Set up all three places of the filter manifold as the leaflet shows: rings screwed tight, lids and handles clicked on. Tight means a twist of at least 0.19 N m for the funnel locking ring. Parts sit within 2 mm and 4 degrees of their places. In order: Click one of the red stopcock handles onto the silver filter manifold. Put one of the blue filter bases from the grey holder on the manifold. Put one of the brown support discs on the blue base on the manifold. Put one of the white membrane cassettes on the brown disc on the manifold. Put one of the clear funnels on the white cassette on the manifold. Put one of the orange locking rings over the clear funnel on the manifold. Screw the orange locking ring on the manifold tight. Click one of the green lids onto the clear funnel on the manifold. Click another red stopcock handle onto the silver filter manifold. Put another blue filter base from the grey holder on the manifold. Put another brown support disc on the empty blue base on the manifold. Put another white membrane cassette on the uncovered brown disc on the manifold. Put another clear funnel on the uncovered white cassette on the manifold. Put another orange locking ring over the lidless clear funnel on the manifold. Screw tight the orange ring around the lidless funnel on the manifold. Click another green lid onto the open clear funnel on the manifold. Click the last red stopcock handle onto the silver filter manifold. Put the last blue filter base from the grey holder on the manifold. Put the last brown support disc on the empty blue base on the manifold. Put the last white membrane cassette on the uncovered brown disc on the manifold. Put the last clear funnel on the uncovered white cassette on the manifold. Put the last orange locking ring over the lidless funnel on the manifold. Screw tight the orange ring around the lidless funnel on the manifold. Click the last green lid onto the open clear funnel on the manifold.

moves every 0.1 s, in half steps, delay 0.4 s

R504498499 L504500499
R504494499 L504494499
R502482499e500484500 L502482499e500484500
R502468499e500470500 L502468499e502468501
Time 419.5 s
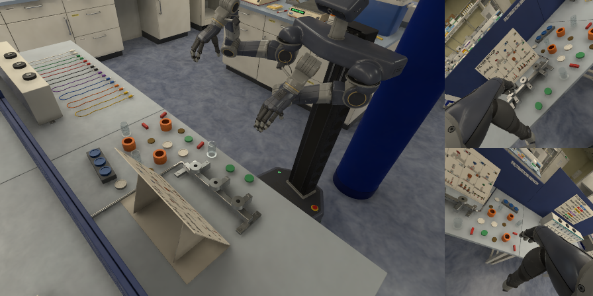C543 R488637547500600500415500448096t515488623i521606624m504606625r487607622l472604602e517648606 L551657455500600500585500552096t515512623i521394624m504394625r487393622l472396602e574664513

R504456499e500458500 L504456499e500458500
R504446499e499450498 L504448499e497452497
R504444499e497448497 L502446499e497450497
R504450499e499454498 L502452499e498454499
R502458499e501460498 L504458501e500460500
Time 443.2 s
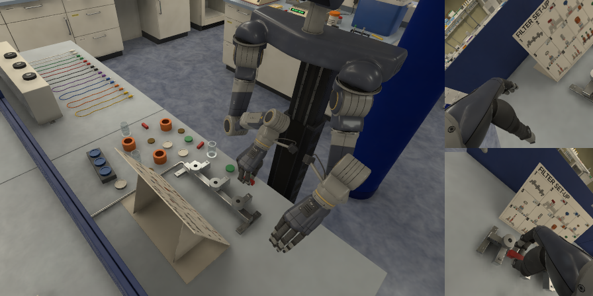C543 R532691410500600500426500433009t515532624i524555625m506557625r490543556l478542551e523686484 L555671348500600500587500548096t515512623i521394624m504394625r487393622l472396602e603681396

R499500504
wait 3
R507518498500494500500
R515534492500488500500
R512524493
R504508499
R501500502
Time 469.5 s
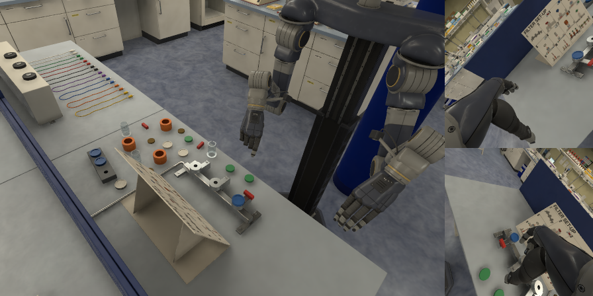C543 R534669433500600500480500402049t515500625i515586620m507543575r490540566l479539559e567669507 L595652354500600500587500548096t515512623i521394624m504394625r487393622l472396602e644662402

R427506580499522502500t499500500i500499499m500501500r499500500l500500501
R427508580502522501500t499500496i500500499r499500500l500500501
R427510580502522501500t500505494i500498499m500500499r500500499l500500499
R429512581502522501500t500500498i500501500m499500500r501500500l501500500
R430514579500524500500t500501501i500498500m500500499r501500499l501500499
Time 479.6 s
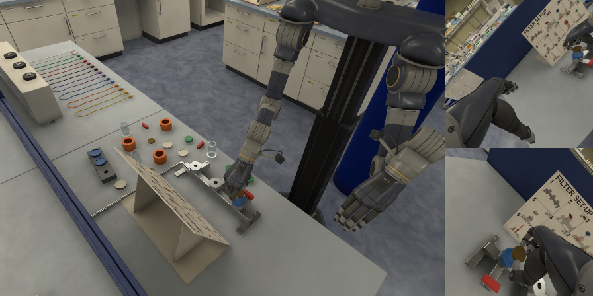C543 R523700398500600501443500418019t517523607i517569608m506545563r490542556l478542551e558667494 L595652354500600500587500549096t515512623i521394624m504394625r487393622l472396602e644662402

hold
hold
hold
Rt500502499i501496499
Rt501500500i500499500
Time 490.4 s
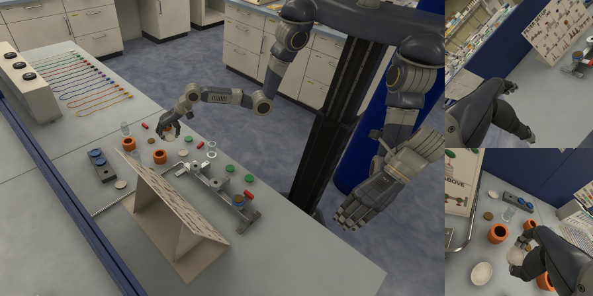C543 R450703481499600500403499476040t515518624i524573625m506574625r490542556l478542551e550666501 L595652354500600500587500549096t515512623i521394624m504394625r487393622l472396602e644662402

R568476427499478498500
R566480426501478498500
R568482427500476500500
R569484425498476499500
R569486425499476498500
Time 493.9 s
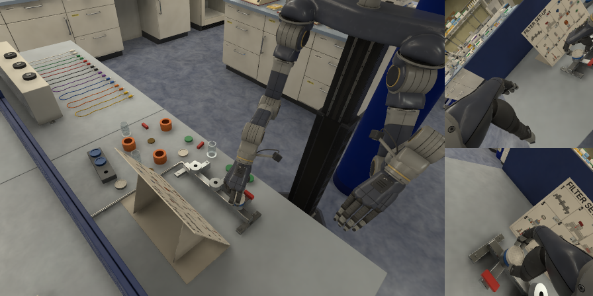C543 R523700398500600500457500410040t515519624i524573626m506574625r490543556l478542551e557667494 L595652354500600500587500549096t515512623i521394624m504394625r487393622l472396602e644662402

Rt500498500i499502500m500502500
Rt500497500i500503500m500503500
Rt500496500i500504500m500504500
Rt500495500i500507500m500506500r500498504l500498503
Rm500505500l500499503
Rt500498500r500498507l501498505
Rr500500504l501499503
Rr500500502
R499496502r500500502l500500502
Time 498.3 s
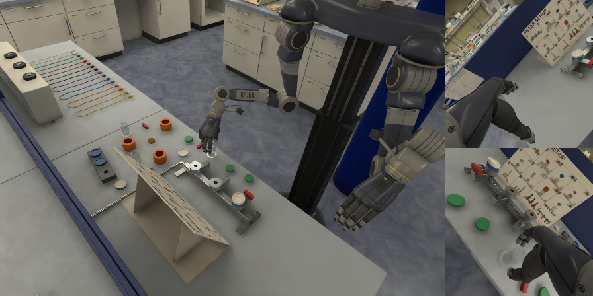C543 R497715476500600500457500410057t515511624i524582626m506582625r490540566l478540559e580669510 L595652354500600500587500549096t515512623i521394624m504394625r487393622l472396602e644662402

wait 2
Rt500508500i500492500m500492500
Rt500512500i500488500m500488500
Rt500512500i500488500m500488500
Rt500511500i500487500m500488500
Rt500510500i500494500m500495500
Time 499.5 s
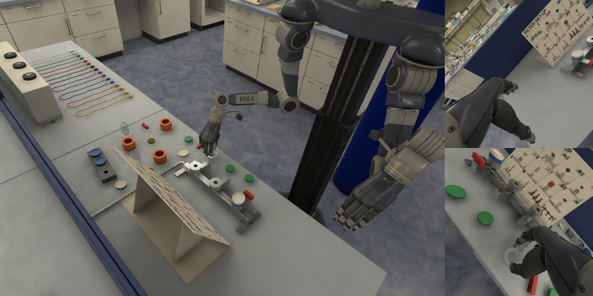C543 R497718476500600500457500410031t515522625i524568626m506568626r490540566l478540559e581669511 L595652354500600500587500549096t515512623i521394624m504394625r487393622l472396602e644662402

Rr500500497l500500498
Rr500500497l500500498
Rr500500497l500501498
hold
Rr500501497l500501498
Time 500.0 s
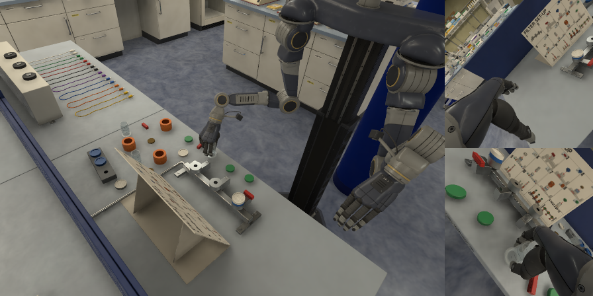C543 R497718476500600500457500410029t515524624i524567626m506568625r490540562l479540556e581669511 L595652354500600500587500549096t515512623i521394624m504394625r487393622l472396602e644662402

hold
hold
R502480501r500501499l500501498
R503456497
R506430487500502500500
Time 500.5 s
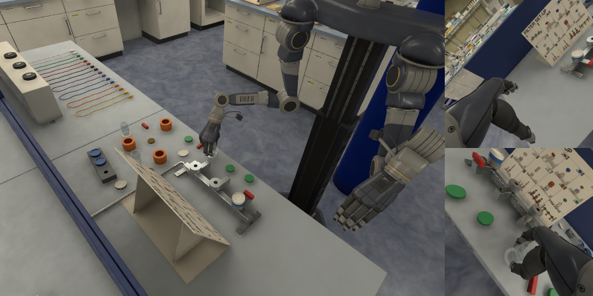C543 R497718476500600500457500410029t515524624i524567626m506568625r490541558l478541553e581669511 L595652354500600500587500549096t515512623i521394624m504394625r487393622l472396602e644662402

R509414476500504500500r499502499
R515414457500506500500
R522424442500506500500
R526436428501506498500
R528446421501506498500
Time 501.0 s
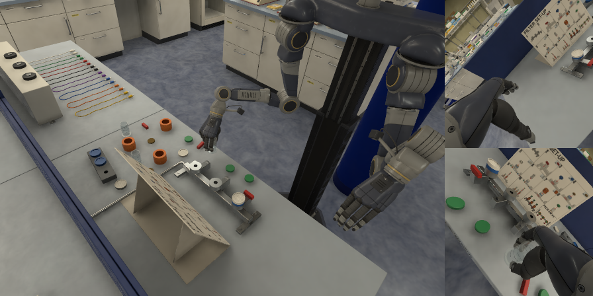C543 R497707474499600500456500410029t515524624i524567626m506568625r490542556l478542551e581669511 L595652354500600500587500549096t515512623i521394624m504394625r487393622l472396602e644662402

R530456415500504500500
R531464411498504499500
R532472409498506499500
R534478410
R534482408499504502500
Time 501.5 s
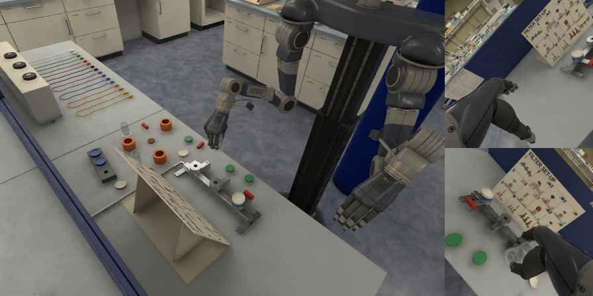C543 R504688455500600501451501413029t515524624i524567626m506568625r490543556l478542551e576669511 L595652354500600500587500549096t515512623i521394624m504394625r487393622l472396602e644662402

R533484406500506500500
R533486406498506499500
R532490407498506499500
R534494408498506499500
R534494410499504502500
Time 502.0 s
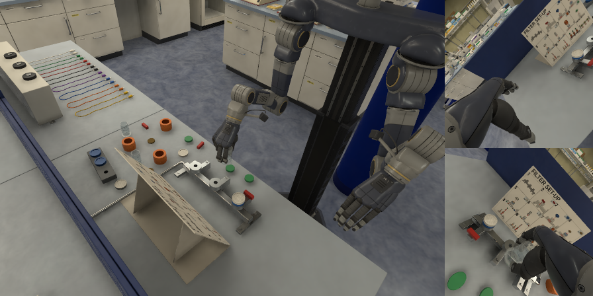C543 R513682426500600501447501415029t515524624i524567626m506568625r490543556l478542551e563669504 L595652354500600500587500549096t515512623i521394624m504394625r487393622l472396602e644662402

R527496427499504502500
R520496450
R511498476
hold
R499498504
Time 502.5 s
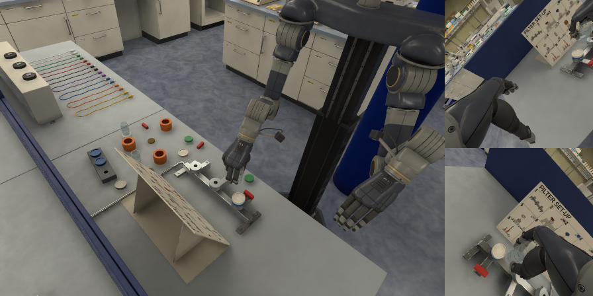C543 R522680401500600501443500418029t515524624i524567626m506568625r490543556l478542551e554666489 L595653354500600500587500549096t515512623i521394624m504394625r487393622l472396602e644662402

hold
hold
hold
hold
R499500504
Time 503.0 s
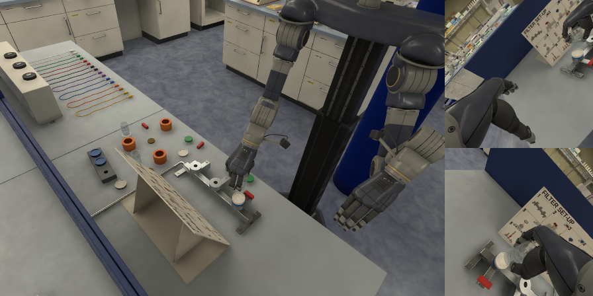C543 R523680398500600500443500418029t515524624i524567626m506568625r490543556l478542551e553665487 L595652354500600500587500548096t515512623i521394624m504394625r487393622l472396602e644662402

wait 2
R501498504
hold
R501508502
R501524502
R501542502
R499558502
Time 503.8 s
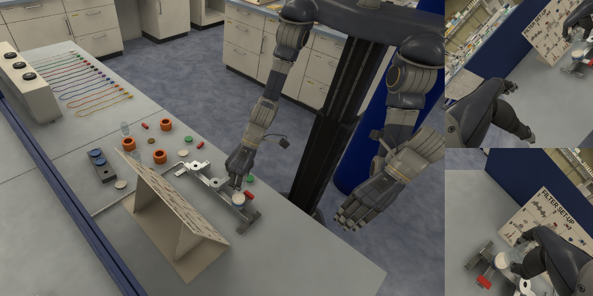C543 R523680398500600500443500418029t515524624i524567626m506568625r490543556l478542551e553665487 L595652354500600500587500549096t515512623i521394624m504394625r487393622l472396602e644662402

R499554502
R501536504
R499518502
R497508497
R499504496
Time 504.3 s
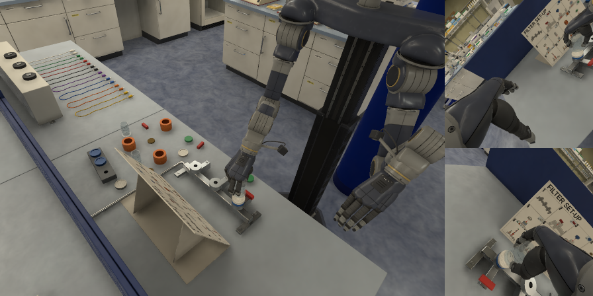C543 R523689398500600500443500418029t515524624i524567626m506568625r490543556l478542551e555666490 L595652354500600500587500549096t515512623i521394624m504394625r487393622l472396602e644662402

R506502500
R510502503m499490497
R510502507
R507502511
R502502513
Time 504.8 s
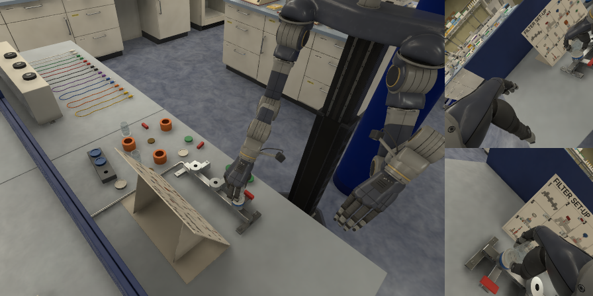C543 R523694397500600500443500418029t515523624i524567626m506567625r490543556l478542551e556666491 L595652354500600500587500549096t515512623i521394624m504394625r487393622l472396602e644662402

R496502513
R493502510
R491502503
R490502499
R493500496
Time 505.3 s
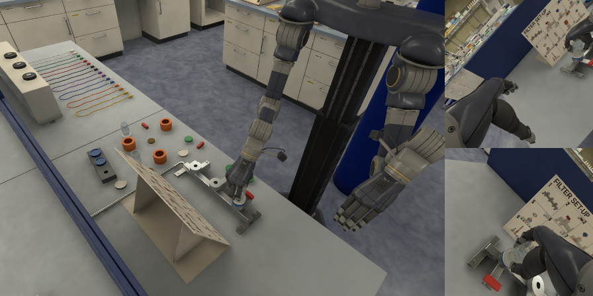C543 R524694398500600500443499418029t515524624i524567626m505567625r490543556l478542551e557667493 L595653354500600500587500548096t515512623i521394624m504394625r487393622l472396602e644662402

R500500494
R503502497
R506502506
R507502511
hold
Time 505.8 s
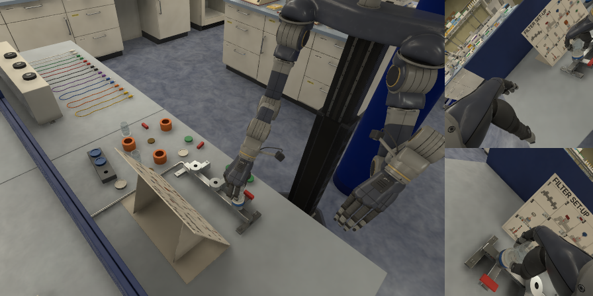C543 R522694398500600500443500418029t515524624i524567626m505567625r490543556l478542551e556667492 L595652354500600500587500549096t515512623i521394624m504394625r487393622l472396602e644662402

hold
hold
hold
Rt500516496i499491497m500493497
Rt500506499i500497499m500497499
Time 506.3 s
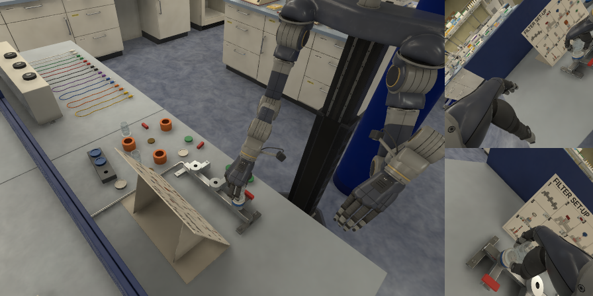C543 R523694398500600500443500418029t515524624i524567626m505567625r490543556l478542551e557667493 L595652354500600500587500548096t515512623i521394624m504394625r487393622l472396602e644662402

R501500502t500499500i500501500m500501500
Rt500498500i500502500m500502500
Rt500497500i499503500m500503500
Rt500496500i500504500m500504500
Rt500489500i500513500m500512500r500498504l500498504
R499498502t500483500i500519500m500518500r500499504l500499503
Rt500485500i500517500m501517500r500498507l501498506
Rr500500504l501500503
Rr500501503l500500503
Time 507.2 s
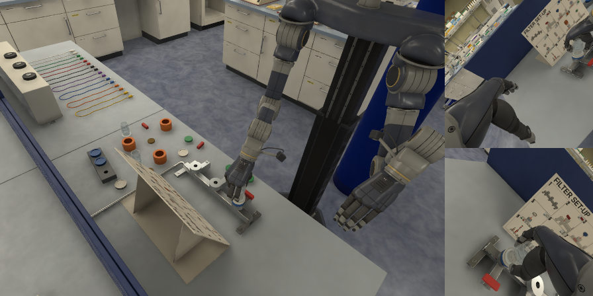C543 R523695398500600500443500418039t515519624i524572626m505572625r490543556l478542551e557667493 L595652354500600500587500548096t515512623i521394624m504394625r487393622l472396602e644662402

Rr500500502l500500502
hold
hold
Rr500499501l501500501
R501496502
R501492502r500499501l500499501
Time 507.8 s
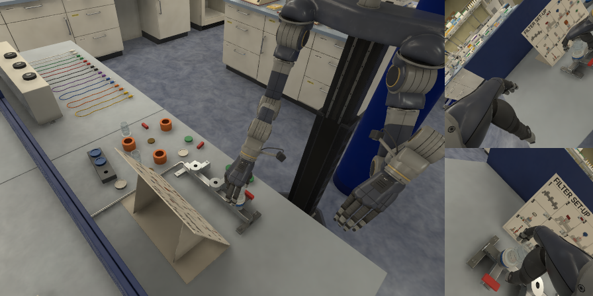C543 R523695398500600500443500418075t515502625i524591626m506591625r490541564l478540558e557667492 L595652354500600500587500549096t515512623i521394624m504394625r487393622l472396602e644662402

R501478502r500500501l500499501
R499460504500502500500
R495434511500504500500
R487416521500508500500
R469432547500512500500
R451462573500514500500
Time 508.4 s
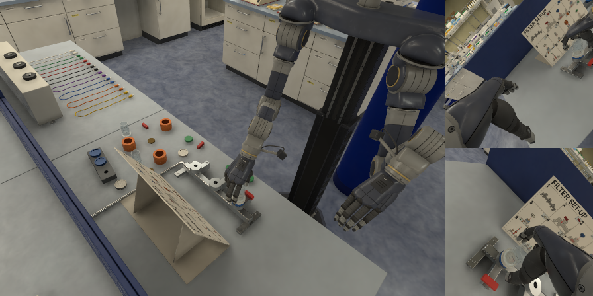C543 R523690398500600500442500419075t515501625i524591626m506591625r490540566l478539560e556666491 L595652354500600500587500549096t515512623i521394624m504394625r487393622l472396602e644662402

R442484589501516498500
R439494590501516498500
R439498590500516500500
R440500588502516501500
R442500589502516501500
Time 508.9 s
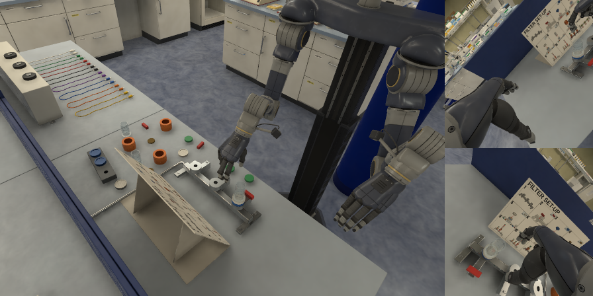C543 R515676410500600500434500425075t515502625i524591626m506591625r490540566l478539560e555666491 L595653354500600500587500548096t515512623i521394624m504394625r487393622l472396602e644662402

R442500589500516500500
R440500588500516500500
R440498588502516501500
R442498589502516501500
R442500589500516500500
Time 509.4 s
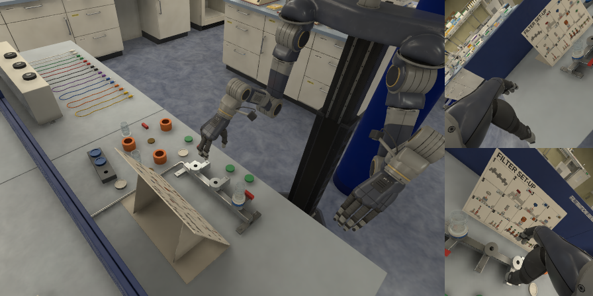C543 R496676437500600500422500437075t515502625i524591626m506591625r490540566l478539560e559669501 L595652354500600500587500549096t515512623i521394624m504394625r487393622l472396602e644662402

R440500588500516500500
R440500588499516502500
R442500587499516502500
R442500587502516501500e471494506
R440502588502516501500
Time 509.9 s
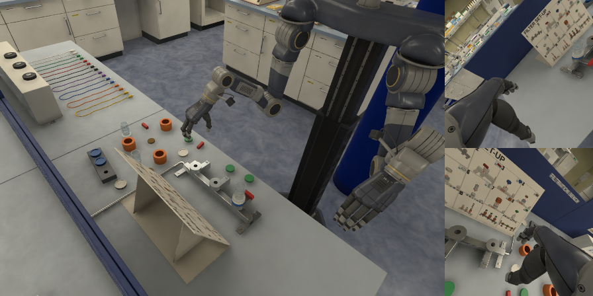C543 R481676459501600500414500448075t515502625i524591626m506591625r490540566l478539560e559669502 L595652354500600500587500549096t515512623i521394624m504394625r487393622l472396602e644662402

R440506588500516500500
R442508587500516500500
R442508589501518502500
R442512587501518502500
R445516586500516500500
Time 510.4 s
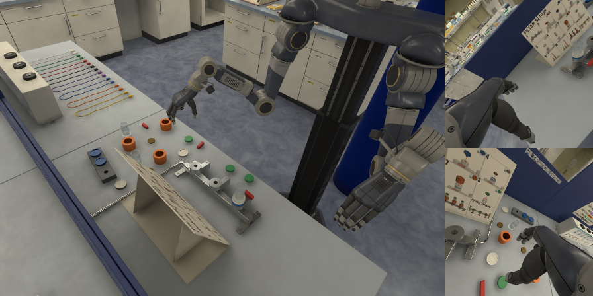C543 R464676483500600500408500462075t515502625i524591626m506591625r490540566l478539560e552667503 L595652354500600500587500549096t515512623i521394624m504394625r487393622l472396602e644662402

R445524586500516500500
R445532584501516502500
R449546577501516502500
R457556566499516502500
R472556544500514500500
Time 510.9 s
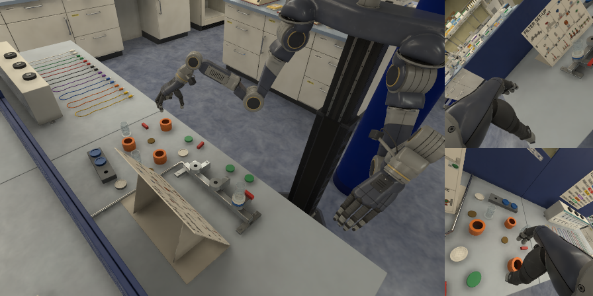C543 R448680507501600500403501477075t515502625i524591626m506591625r490540566l478539560e541664505 L595652354500600500587500549096t515512623i521394624m504394625r487393622l472396602e644662402

R487548521502510501500
R498528508
hold
hold
hold
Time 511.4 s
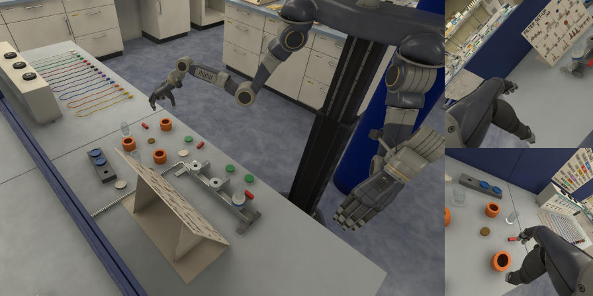C543 R436694524501600499400501491075t515502625i524591626m506591625r490540566l478539560e533660508 L595652354500600500587500549096t515512623i521394624m504394625r487393622l472396602e644662402

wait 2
R502498499
R503496497
hold
R502498501
hold
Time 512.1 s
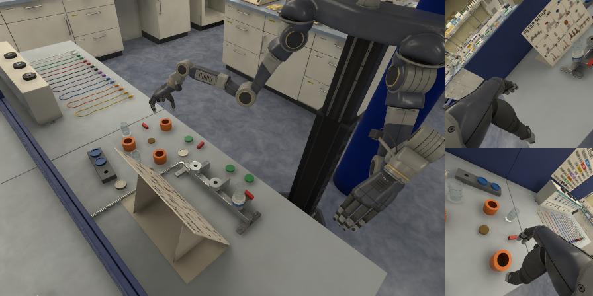C543 R436696524500600500400500492075t515502625i524591626m506591625r490540566l478539560e534661508 L595652354500600500587500549096t515512623i521394624m504394625r487393622l472396602e644662402

hold
R502516499
R502534499
R504548499
R504556501
R504560501
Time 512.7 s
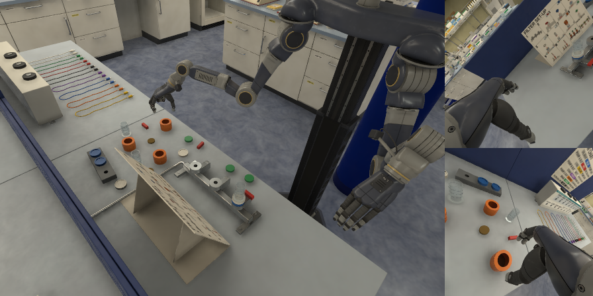C543 R436698524500600500400500492075t515502625i524591626m506591625r490540566l478539560e535661508 L595652354500600500587500549096t515512623i521394624m504394625r487393622l472396602e644662402

R502556501
R502540501
R502520501
R502506501
R502500501
